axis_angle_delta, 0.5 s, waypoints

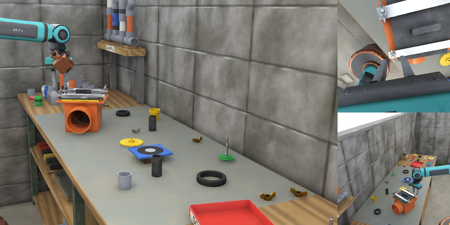R 469 337 215, 1 0 -100, 100 -5 1, 36. Camera 781 -1529 547, 9 97 -24, 100 -9 2

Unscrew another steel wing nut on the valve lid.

position: -0.1 0.4 -2.9; rotation: -0.08 0.14 -0.99 1.5
